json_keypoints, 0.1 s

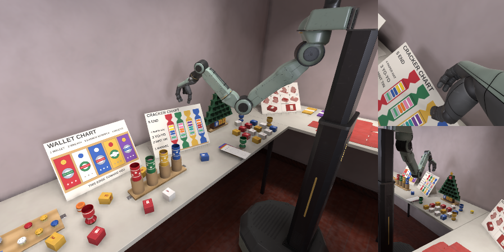R 695 278 328, 3 -4 -100, 99 15 2, 50, tips 20 22 148, 30 90 150, 8 91 150, -13 48 79. Base. Camera -250 1145 727, 66 -63 -42, -70 -72 -2
{"arm": {"points": [691.5, 282.2, 448.2, 660.7, 272.6, 327.5, 729.7, 282.7, 329.2], "thumb": [19.7, 21.7, 148.3], "index": [30.3, 90.1, 149.8], "middle": [8.4, 91.0, 149.6], "ring": [-13.3, 48.5, 79.4]}, "base": [0.0, 0.0, 0.000]}

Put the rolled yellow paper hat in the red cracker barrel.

{"arm": {"points": [716.3, 234.1, 449.7, 682.8, 226.3, 329.6, 752.3, 231.0, 330.1], "thumb": [19.4, 21.4, 148.2], "middle": [8.4, 91.3, 149.7], "ring": [-13.3, 48.5, 79.1]}}
